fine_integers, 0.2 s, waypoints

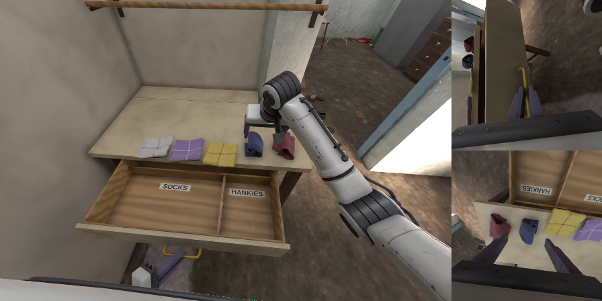R 600 -77 935, 43 0 -90, 0 100 0, 99. L 250 177 658, 73 -41 -55, -61 -1 -80, 11. Base. Head 6 49. Camera 149 8 1354, 66 7 -75, 10 -100 0
59983,-7653,93473,-16,27018,-27,9927,24966,17700,65784,-15781,19363,-12575,1075,0,0,0,993,8501

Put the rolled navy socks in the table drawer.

59898,-7638,93559,-17,27004,-30,9927,23432,18049,65894,-15796,19482,-12475,0,1,3,1,994,8493
